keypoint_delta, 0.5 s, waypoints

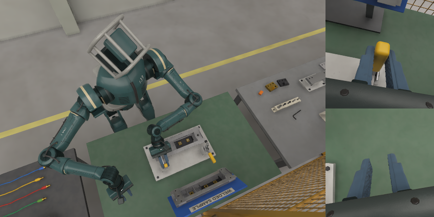R -143 1051 47, 26 91 -34, -79 -1 -62, 25. L 48 1066 202, 30 64 -71, -92 0 -39, 18. Base. Camera 2067, 3 89 46, 100 -3 0

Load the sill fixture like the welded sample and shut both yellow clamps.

R499499500501500501501501501 L488504522509489494499489491 B499500500
